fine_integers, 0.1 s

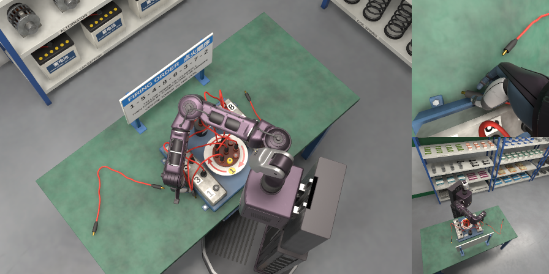R 327 4 36, -67 -18 -72, 73 2 -68, 8, tips 13 25 104, 13 54 105, 5 37 62, -9 34 55, -18 33 49. Base. Camera 133 421 1744, 11 -36 -93, -95 -32 1
32702,417,3634,-17451,-19138,8812,777,1283,2491,10388,1322,5390,10481,503,3668,6195,-864,3415,5496,-1808,3258,4944,0,0,0

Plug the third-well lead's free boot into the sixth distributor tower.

32073,-412,2902,-17452,-19117,8732,1132,1287,2231,10396,1323,5624,10487,535,3671,6294,-865,3418,5610,-1722,3260,4959,-4,2,0
